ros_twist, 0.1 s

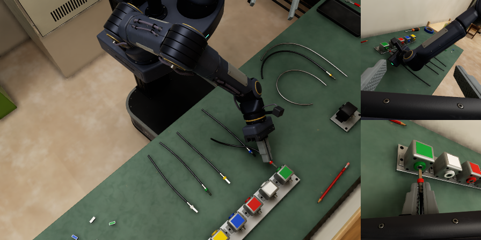R 644 -186 887, 75 -40 -53, -8 -84 53, 7. L 398 94 1149, 39 -89 -24, -85 -45 26, 110. Camera 696 -573 1859, -33 28 -90, 74 68 -5

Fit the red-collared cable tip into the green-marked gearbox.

right_twist: {linear: {x: 0.016, y: -0.004, z: -0.002}, angular: {x: 0.00, y: 0.00, z: 0.00}}
right_gripper: {position: 0.000}
left_twist: {linear: {x: 0.000, y: 0.000, z: 0.000}, angular: {x: 0.00, y: 0.00, z: 0.00}}
left_gripper: {position: 0.110}
